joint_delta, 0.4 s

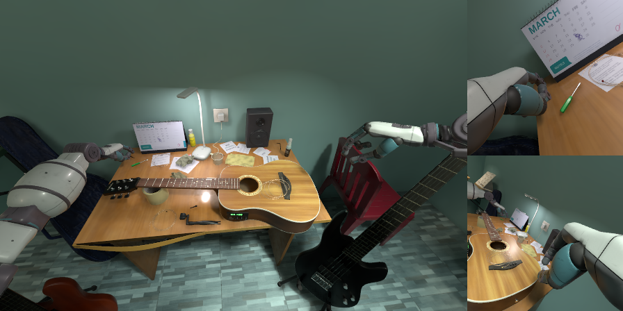R joints 12 74 22 110 114 -50 -30, 622 -446 270, 19 38 -91, 76 53 38, 4, tips 21 40 154, 24 76 155, 8 55 93. L joints 71 41 -30 62 48 -45 2, 949 504 20, 18 -1 -98, -98 0 -18, 0, tips 45 -96 117, 40 -136 150, 7 -50 80. Torso joints 424. Base. Head -6 40. Camera 225 -8 636, 76 -8 -64, -10 -99 0

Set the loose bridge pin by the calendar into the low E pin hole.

R500500501501500500500501t500500500i499501501m500501499 L542494501478509472481500t500499500i500501500m500500500 B500500500 E500500
